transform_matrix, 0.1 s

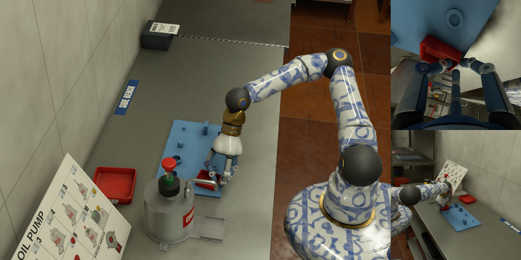R 435 -36 35, 11 46 -88, -97 24 1, 17, tips 0 -17 146, 15 8 147, -14 8 146. Base. Camera 374 1039 1159, 10 -75 -65, -99 -15 2
matrix: -0.212 -0.971 0.106 0.435 -0.856 0.238 0.458 -0.036 -0.470 0.006 -0.882 0.035; gripper: 0.017; thumb: 0.000 -0.017 0.146; index: 0.015 0.008 0.147; middle: -0.014 0.008 0.146
base: 0.000 0.000 0.000

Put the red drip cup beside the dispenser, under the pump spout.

matrix: -0.213 -0.971 0.108 0.435 -0.857 0.239 0.457 -0.036 -0.470 0.005 -0.883 0.035; gripper: 0.015; thumb: 0.000 -0.014 0.147; index: 0.012 0.007 0.147; middle: -0.012 0.007 0.147
